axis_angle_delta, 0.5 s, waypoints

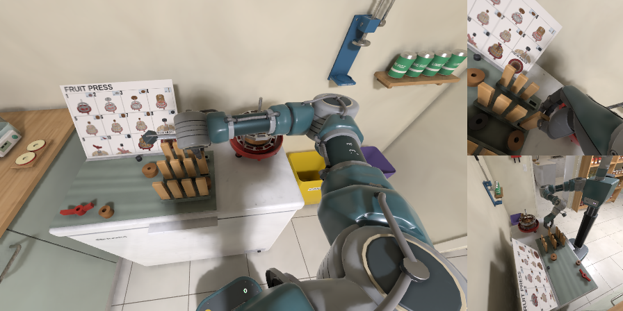R 517 -109 160, 0 0 -100, 94 -35 1, 7, tips 15 34 124, 23 56 126, 6 57 125, -9 40 62, -20 38 55. Base. Camera 122 -39 614, 56 -29 -77, -46 -89 0

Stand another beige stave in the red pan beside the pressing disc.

position: 0.1 -0.6 5.0; rotation: -0.06 0.23 0.97 1.1; gripper: 0.0; thumb: 0.2 1.7 -0.6; index: -0.2 -0.9 -0.3; middle: 0.0 -0.8 -0.4; ring: 0.0 0.0 0.0; little: 0.1 0.0 0.0
base: 0.0 0.0 0.0
